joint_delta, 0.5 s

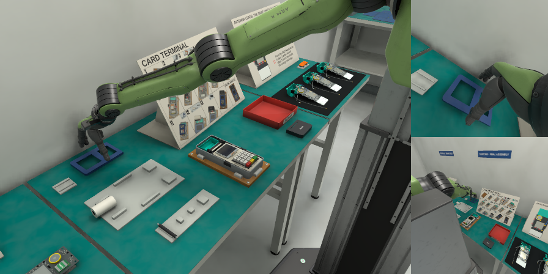R joints 39 42 22 -49 60, 469 -685 859, 1 0 -100, 10 -99 0, 96, tips 15 -10 124, 24 103 125, 7 103 125, -10 40 66. Torso joints 795. Base. Camera 791 93 1443, -59 -57 -57, -70 71 0

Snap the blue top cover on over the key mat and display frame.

R501500498501499499t500500501i500499500m500500501 T489
